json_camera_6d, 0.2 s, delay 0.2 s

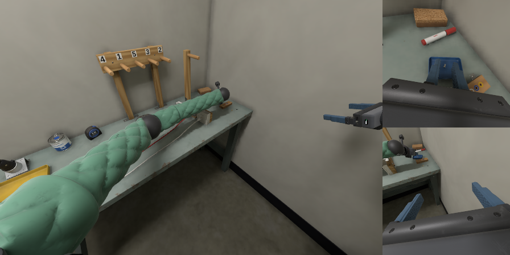R 588 -62 546, -17 -22 96, 93 -37 8, 110. L 195 -225 1068, 0 -11 99, 100 -1 0, 26. Camera 576, -1 -76 -65
{"right": {"position": [0.588, -0.062, 0.546], "rotation": [-0.336, -0.902, -0.271, 0.926, -0.369, 0.080], "gripper": 0.110}, "left": {"position": [0.195, -0.225, 1.068], "rotation": [-0.006, -0.994, -0.106, 1.000, -0.005, -0.004], "gripper": 0.026}}

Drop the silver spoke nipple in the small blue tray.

{"right": {"position": [0.588, -0.062, 0.546], "rotation": [-0.337, -0.901, -0.272, 0.926, -0.370, 0.079], "gripper": 0.110}, "left": {"position": [0.188, -0.243, 0.996], "rotation": [-0.007, -0.994, -0.105, 1.000, -0.006, -0.005], "gripper": 0.026}}
